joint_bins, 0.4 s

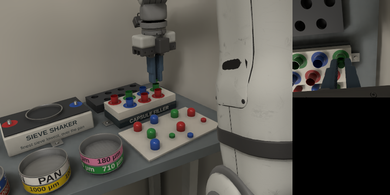R joints 19 12 108 0 60 -21, 495 -148 78, 0 0 -100, 3 -100 0, 12. Torso joints 323. Camera -38 210 305, 78 -47 -41, -54 -84 -5

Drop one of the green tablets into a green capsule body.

128 129 130 128 125 128 38 128
